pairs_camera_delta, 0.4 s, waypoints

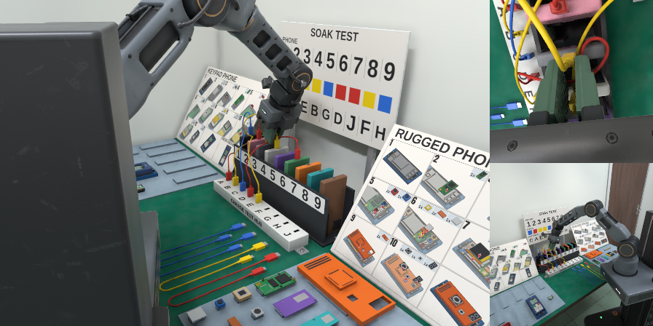R 70 -73 1013, -20 70 68, 85 -21 48, 11. Base. Camera 1307, 0 -92 -39

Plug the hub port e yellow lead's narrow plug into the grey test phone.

position x=-1 y=+13 z=+5 rotation rx=-1.5 ry=+0.2 rz=-0.1 grip=-11 | base forward=+0 left=+0 turn_left=+0.0
